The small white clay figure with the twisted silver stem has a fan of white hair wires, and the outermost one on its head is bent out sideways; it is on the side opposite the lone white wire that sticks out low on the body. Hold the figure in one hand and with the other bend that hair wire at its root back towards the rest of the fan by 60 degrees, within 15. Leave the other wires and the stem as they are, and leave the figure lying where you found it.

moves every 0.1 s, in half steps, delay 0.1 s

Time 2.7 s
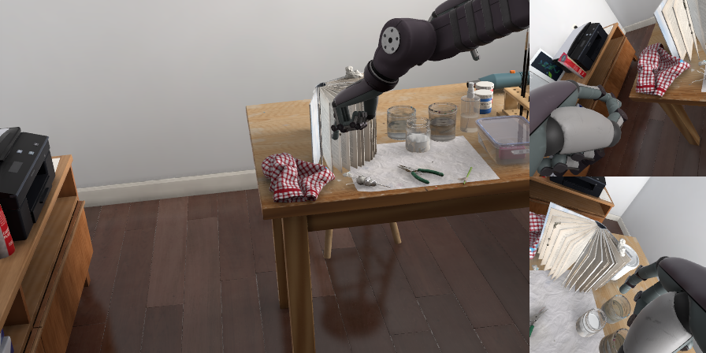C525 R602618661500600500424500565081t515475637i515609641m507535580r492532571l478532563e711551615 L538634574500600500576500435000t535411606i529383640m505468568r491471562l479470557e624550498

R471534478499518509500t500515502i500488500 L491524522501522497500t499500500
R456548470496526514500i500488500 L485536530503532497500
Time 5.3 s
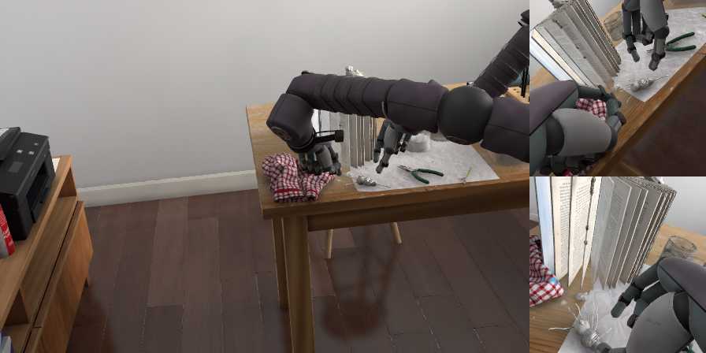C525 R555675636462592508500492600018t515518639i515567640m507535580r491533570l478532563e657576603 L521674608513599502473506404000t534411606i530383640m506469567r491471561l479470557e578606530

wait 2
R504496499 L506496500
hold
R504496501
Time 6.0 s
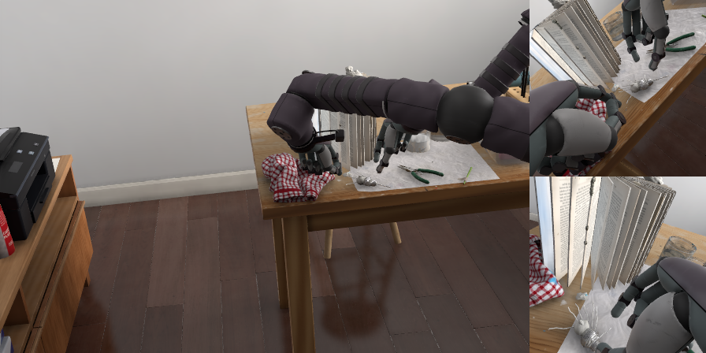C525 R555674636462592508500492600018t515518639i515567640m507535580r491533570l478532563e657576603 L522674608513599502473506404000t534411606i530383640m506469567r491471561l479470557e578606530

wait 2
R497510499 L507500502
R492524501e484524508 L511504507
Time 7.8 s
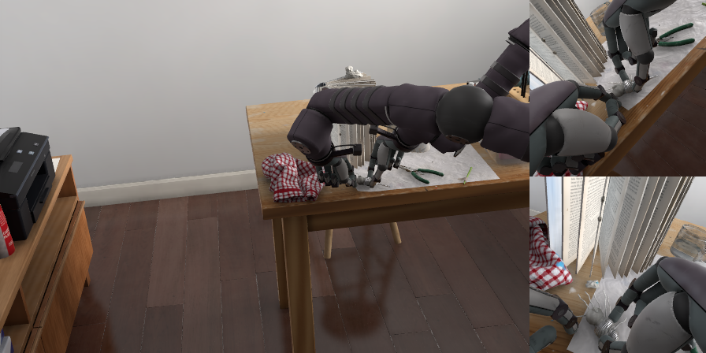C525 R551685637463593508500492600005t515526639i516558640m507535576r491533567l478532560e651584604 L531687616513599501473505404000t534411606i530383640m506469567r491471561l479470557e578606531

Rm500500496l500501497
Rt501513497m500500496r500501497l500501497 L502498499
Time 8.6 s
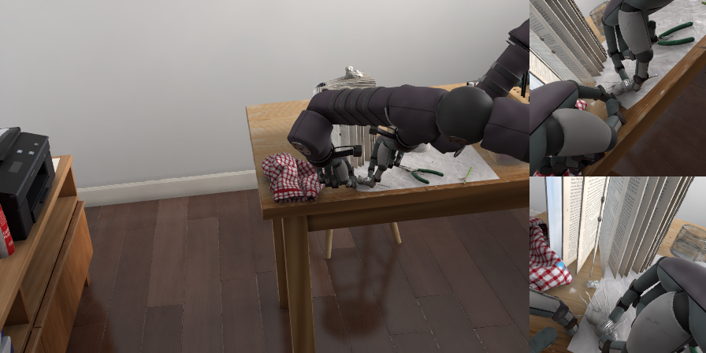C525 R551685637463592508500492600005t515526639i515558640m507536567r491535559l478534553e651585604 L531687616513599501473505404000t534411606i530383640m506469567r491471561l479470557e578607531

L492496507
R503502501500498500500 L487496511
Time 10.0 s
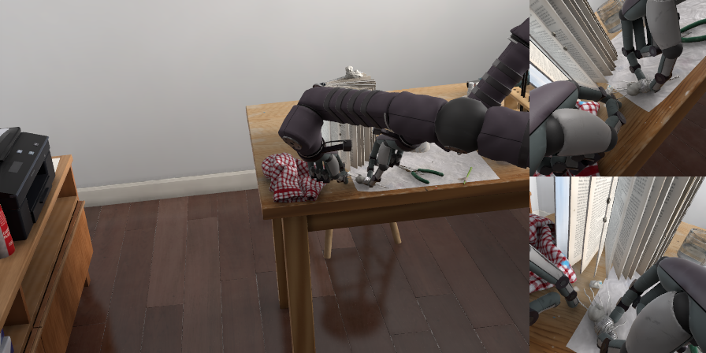C525 R551685637462592505493491599006t518527639i515558640m507538565r490537557l477535552e653583605 L527687623513599501473504404000t534411606i529383641m506469567r491471561l479470557e580616543

hold
Rt496512497
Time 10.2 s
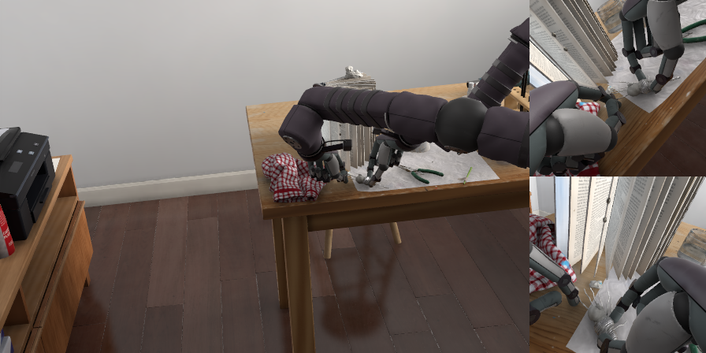C525 R551685637462592505493491599006t518527639i515558640m507538565r490537557l477536551e653583605 L527687624513599501473504404000t534411606i529383640m506469567r491471561l479470557e581616544

hold
hold
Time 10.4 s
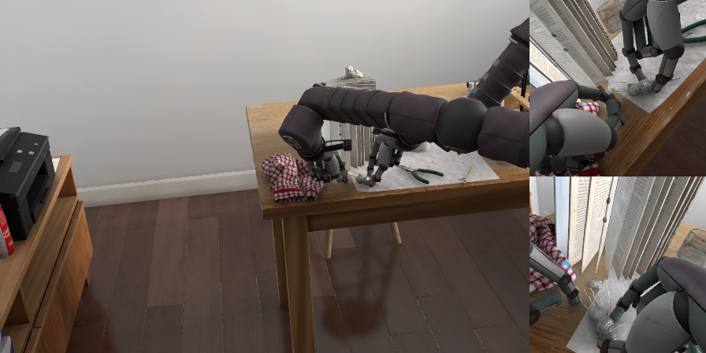C525 R551685637462592505493491599006t517527639i515558640m507538565r490537557l477536551e653583605 L527687624513599501473504404000t534411606i529383640m506469567r491471561l479470557e581616544

L503496501i501496498
L501494504
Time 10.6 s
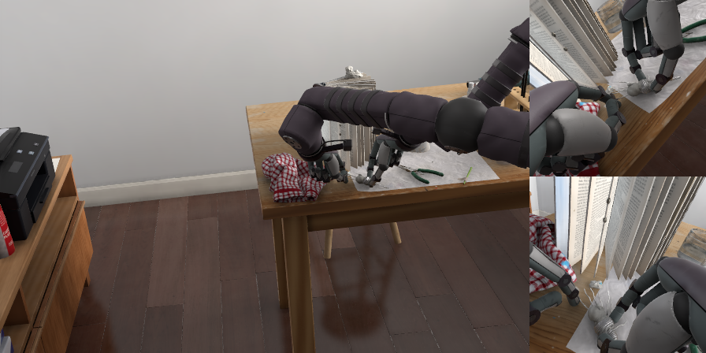C525 R551685637462592505493491599006t517527639i515558640m507538565r490537557l477536551e653583605 L527687624513599501473504404000t534411606i529383640m506469567r491471561l479470557e581616544

hold
L502496506
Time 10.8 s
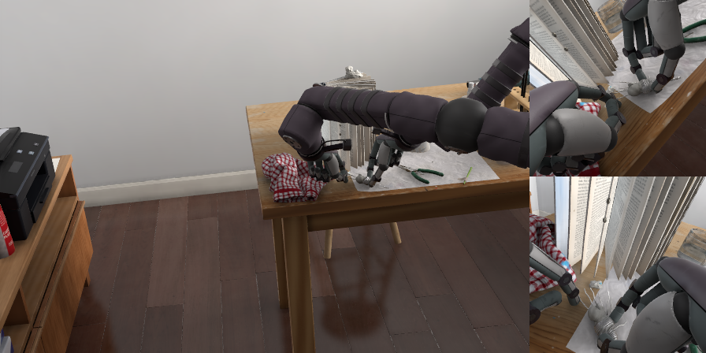C525 R551685637462592505493491599006t517527639i515558640m507538565r490537557l477536551e653583605 L527687624513599501473504404000t534411606i530383640m506469567r491471561l479470557e581617544

hold
hold
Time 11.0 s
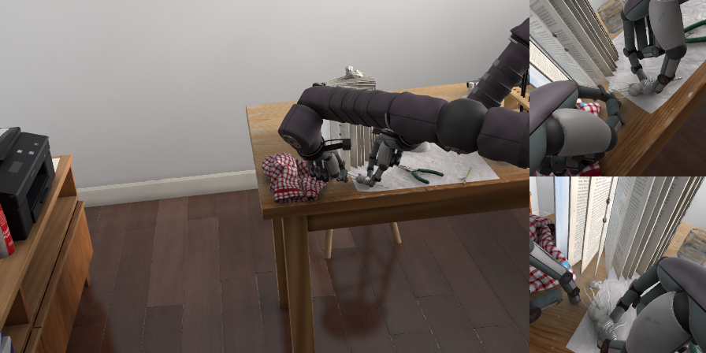C525 R551685637462592505493492599006t517527639i515558640m507538565r490537557l477536551e653583605 L527687624513599501473504404000t534411606i530383640m506469567r491471561l479470557e581617545

hold
hold
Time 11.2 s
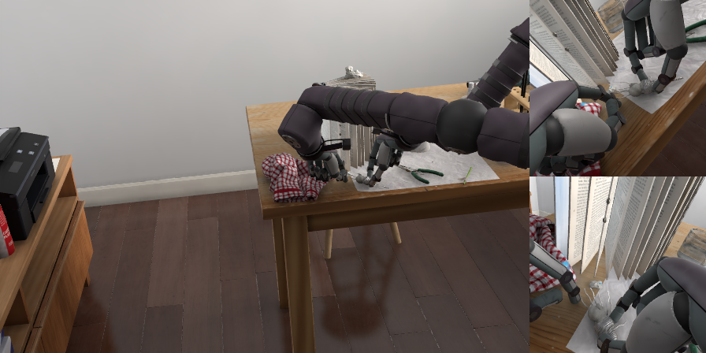C525 R551685637462592505493492599006t517527639i515558640m507538565r490537557l477536551e653583605 L527687624513599501473504404000t534411606i530383640m506469567r491471561l479470557e581618545

Rt495512497 L503490495
Rt496509498i502490497 L500484487
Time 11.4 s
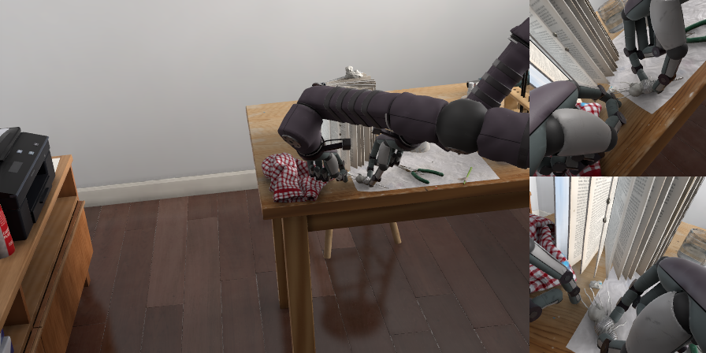C525 R551685637462592505493492599006t517527639i515558640m507538565r490537557l477536551e653583605 L527687624513599501473504404000t534411606i530383640m506469567r491471561l479470557e581618545

Rt499503499i501497499 L497474480
R504504499499498498500t501499500i500501500 L495466472i501496499
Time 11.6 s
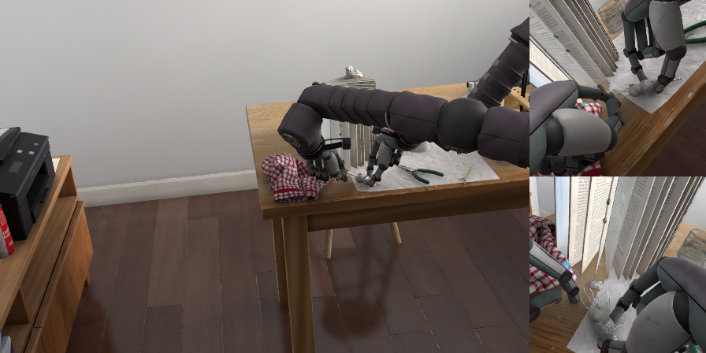C525 R551685637462592505493492599006t517527639i515558640m507538565r490537557l477536551e653583605 L526686623513599501473504404000t534411606i529383640m506469567r491471561l479470557e581617545

Rt500497500i499503500 L493454467
Rt500495500i499505500 L490444459
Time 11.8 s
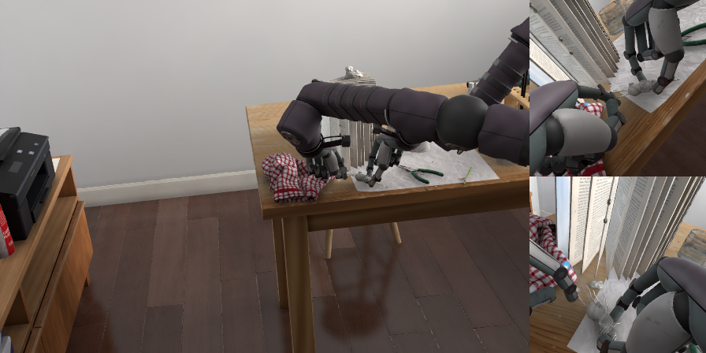C525 R551685637462592505493492599008t518525639i515559640m507538565r490537557l477536551e653583605 L526683621513599501473504404000t534411606i530379639m506469567r491471561l479470557e580615543

Rt499492500i500507500m500498506r500498505l501498505 L492440456502500499500i500501501
R502496499t498492500m500497509r501496508l501496507 L488440453i499503501
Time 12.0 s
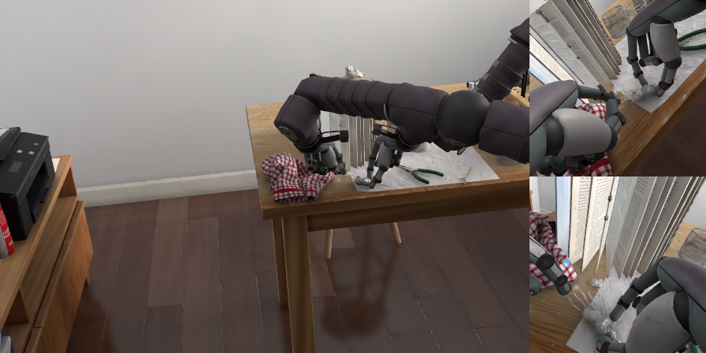C525 R551686637463593505493492599012t517523639i515562640m507538565r490537557l477536551e653584605 L525678618513599501473505404000t534411606i530379639m506469567r491471561l479470557e580611540

R506486500t497493501m500498510r501496508l501497507 L489440455i499504501
R512472498t497495501m500500507r500499506l500499506 L490442457
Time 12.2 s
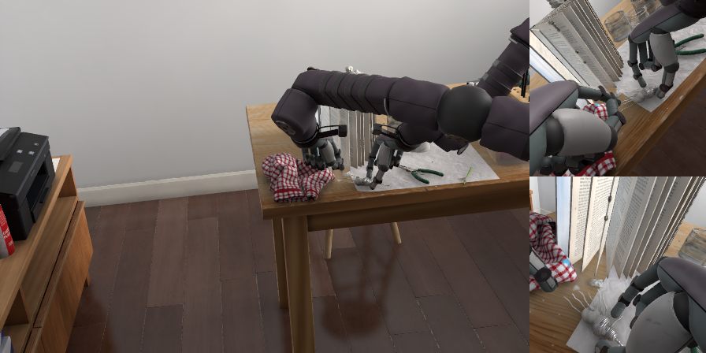C525 R551686637463593505492492599017t516518639i515566640m507535572r491534563l478533557e653583605 L523673614513599502473505404000t534411606i530381640m506469567r491471561l479470557e579608536

R520452497t499498501m500500505r500499505l500500504 L492450465
R526434495t500502500m500500504 L495460472
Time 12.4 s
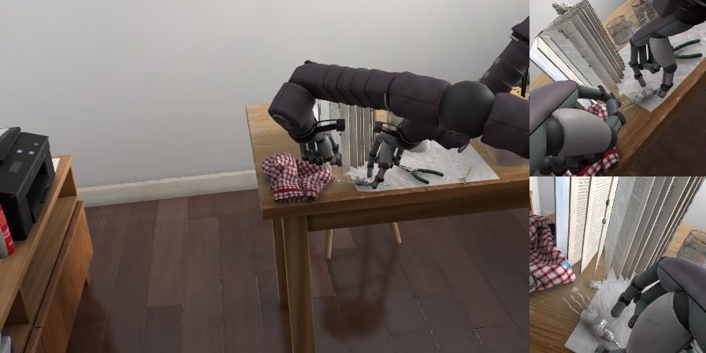C525 R552684637463593505492492599021t514515640i515567640m507535577r491533567l478532560e653582605 L522669611513599502473505404000t534411606i529383640m506469567r491471561l479470557e579605533

R530422496 L499476484
R530418496r500500501
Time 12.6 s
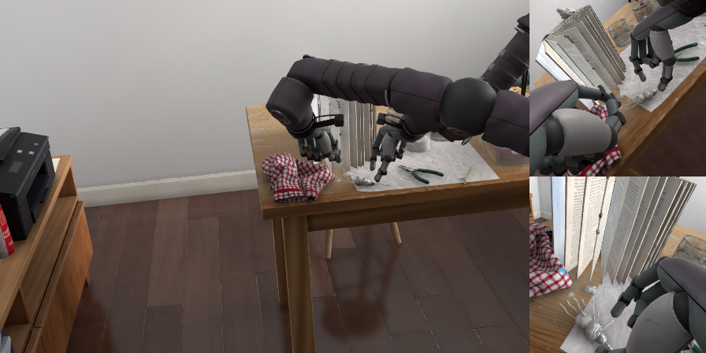C525 R554678636462593505492492599020t515516640i515567640m507535579r491532569l478532562e656579605 L522666609513599502473505404000t534411606i529383640m506469567r491471561l479470557e579603532

R527426497l500500501
R520442497
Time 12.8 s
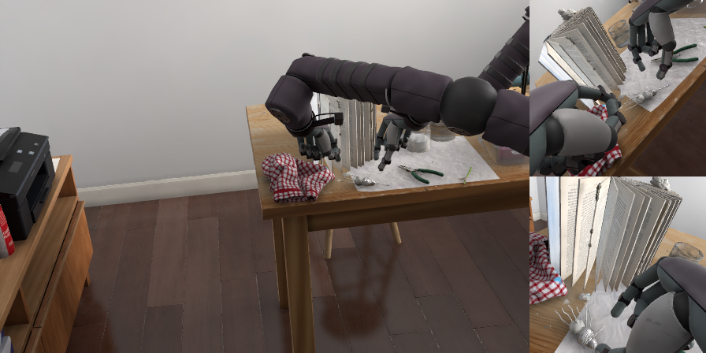C525 R557671636462593505492492599019t515517640i515567640m507535580r491532570l478532562e660574605 L522665608513599502473505404000t534411606i529383640m506469567r491471561l479470557e579603531

R512464498
hold
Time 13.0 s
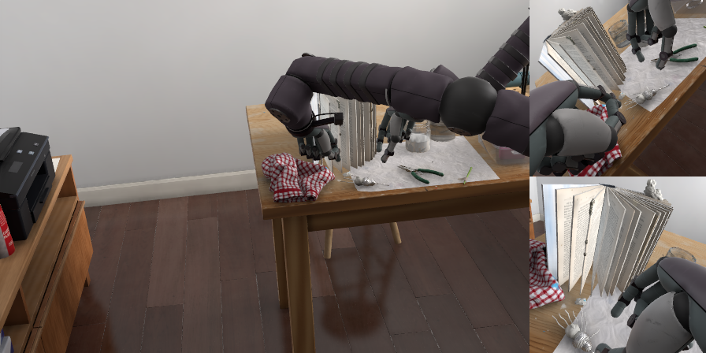C525 R558667636462593505492492599019t515517640i515567640m507535580r491532570l478532563e663571605 L522665608513599502473505404000t534411606i529383640m506469567r491471561l479470557e579603531

hold
hold
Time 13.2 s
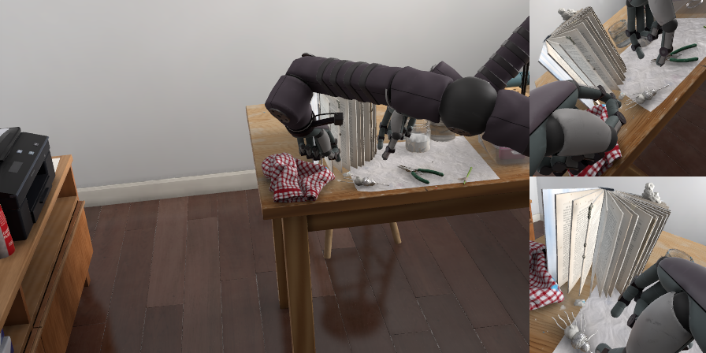C525 R558666636463593505492492599019t515517640i515567640m507535580r491532570l478532563e664570605 L522665608513599502473505404000t534411606i529383640m506469567r491471561l479470557e579603531

hold
hold
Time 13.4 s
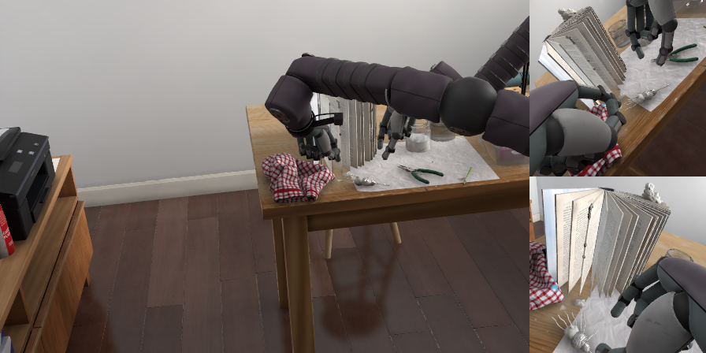C525 R558666636463593505492492599019t515517640i515567640m507535580r491532570l478532563e664570605 L521665608513599502473505404000t534411606i529383640m506469567r491471561l479470557e579603531

hold
hold
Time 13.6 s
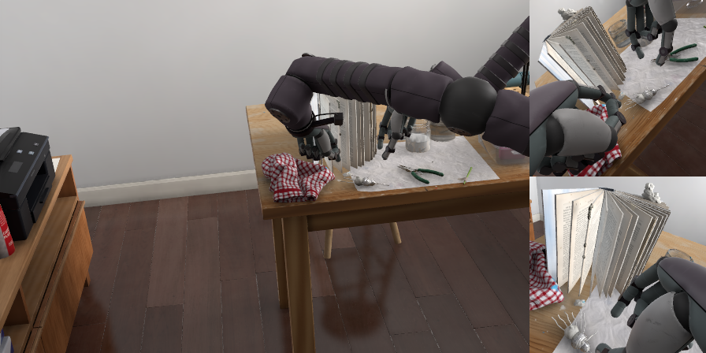C525 R558666636463593505492492599019t515517640i515567640m507535580r491532570l478532563e664570605 L522665608513599502473505404000t534411606i529383640m506469567r491471561l479470557e579603531

hold
hold
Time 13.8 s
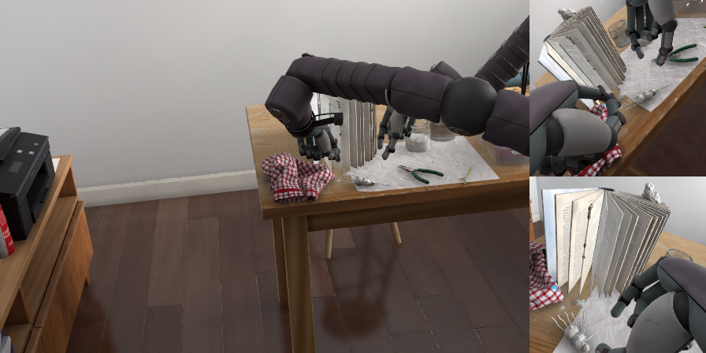C525 R558666636463593505492492599019t515517640i515567640m507535580r491532570l478532563e664570605 L522665608513599502473505404000t534411606i529383640m506469567r491471561l479470557e579603531

done
